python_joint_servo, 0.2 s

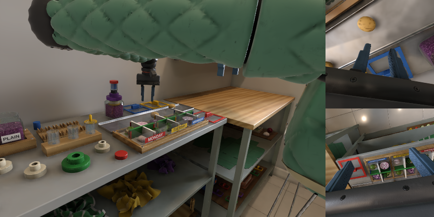R joints 98 38 -78 144 -73 95 -72, 410 -61 1108, 0 0 -100, 0 100 0, 110. L joints 93 24 -99 95 92 -83 29, 788 -20 933, -1 1 -100, 66 75 0, 36. Torso joints 649. Base. Camera 112 603 1164, 65 -71 -29, -72 -69 6
right.servo_j([1.718, 0.658, -1.367, 2.512, -1.270, 1.651, -1.264])
right.gripper.move(0.110)
left.servo_j([1.618, 0.425, -1.724, 1.658, 1.599, -1.440, 0.510])
left.gripper.move(0.036)
torso.move(0.649)
base.move(0.000, 0.000, 0.000)

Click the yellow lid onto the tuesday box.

right.servo_j([1.724, 0.658, -1.361, 2.510, -1.261, 1.653, -1.265])
left.servo_j([1.623, 0.331, -1.727, 1.539, 1.615, -1.435, 0.652])
torso.move(0.645)
